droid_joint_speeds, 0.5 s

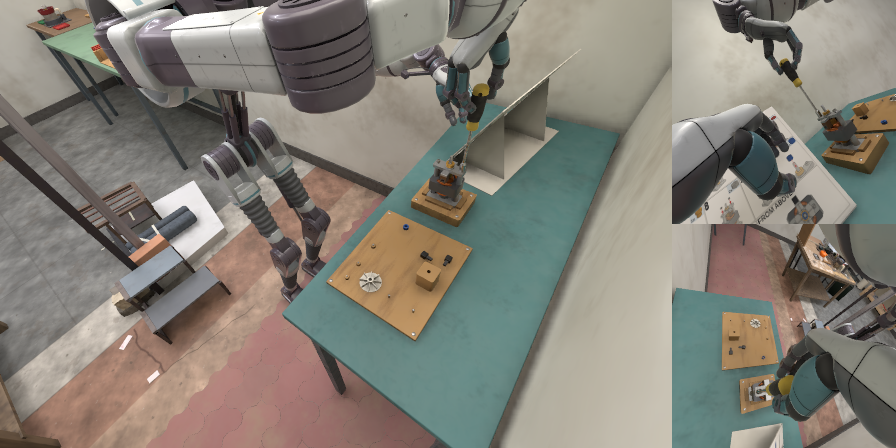R joints 116 1 -89 83 108 -111 -148, 603 189 1150, 15 20 -97, -59 -76 -25, 29, tips 22 32 153, 33 82 155, 9 81 155. L joints -15 40 29 126 95 -37 -48, 498 394 958, 53 -31 -79, -67 41 -61, 40, tips 21 -28 153, 30 -89 155, 6 -89 154. Torso joints 507. Base. Camera 802 -479 1524, -48 45 -76, 78 62 -12

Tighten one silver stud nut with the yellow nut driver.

[0.03, 0.02, -0.06, -0.07, 0.23, 0.19, 0.63, 0.92, 0.004, 0.036, -0.013, -0.002, -0.021, -0.006, -0.002, -0.023, -0.009, 0.00, 0.00, -0.01, -0.01, 0.00, 0.00, -0.01, 0.66, 0.000, 0.000, 0.000, 0.000, 0.000, 0.000, 0.000, 0.000, 0.000, 0.003, 0.000, 0.000, 0.000]
